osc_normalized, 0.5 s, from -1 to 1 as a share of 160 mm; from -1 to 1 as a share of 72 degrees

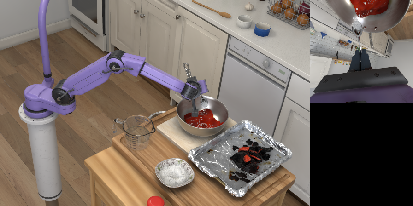R 644 53 245, 19 83 -52, -91 -5 -42, 8. Camera 561 -1405 1324, -4 78 -63, 99 10 6

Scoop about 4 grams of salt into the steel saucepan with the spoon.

[0.000, -0.222, 0.025, 0.417, -0.005, 0.001, 1.00]
